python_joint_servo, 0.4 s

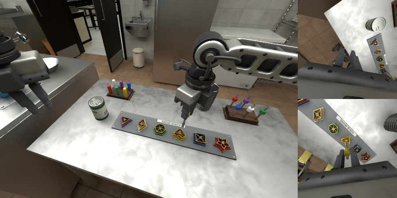R joints 91 37 -85 113 -88 95 -147, 387 -110 144, 0 0 -100, 69 -73 0, 18. L joints 131 73 -109 127 111 -99 90, 315 285 233, 0 0 -100, 59 -81 0, 20. Torso joints 253. Base. Head 3 43. Camera 123 4 449, 73 4 -68, 5 -100 0
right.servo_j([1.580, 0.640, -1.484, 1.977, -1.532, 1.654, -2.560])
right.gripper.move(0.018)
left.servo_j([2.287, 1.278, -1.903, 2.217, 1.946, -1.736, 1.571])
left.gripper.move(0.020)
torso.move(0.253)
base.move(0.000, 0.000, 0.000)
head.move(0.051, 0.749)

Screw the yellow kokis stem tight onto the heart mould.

right.servo_j([1.563, 0.628, -1.493, 1.981, -1.552, 1.642, -2.633])
right.gripper.move(0.000)
